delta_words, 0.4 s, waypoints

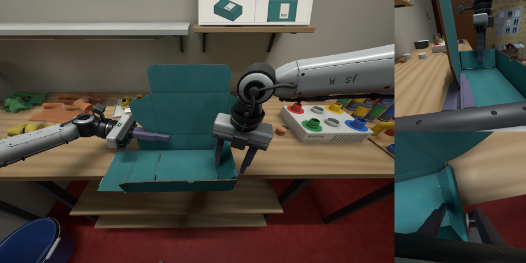R 102 362 248, -3 100 0, 94 3 -34, 67. L -111 338 348, 98 20 1, 2 -6 -100, 3. Base. Head 8 42. Camera 1211, 0 67 74, 100 0 0

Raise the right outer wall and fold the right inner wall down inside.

R left 7 down 8 away 26 tipaway 7 ccw 20 tipright 3 close 17 L left 1 near 1 tipaway 0 close 3
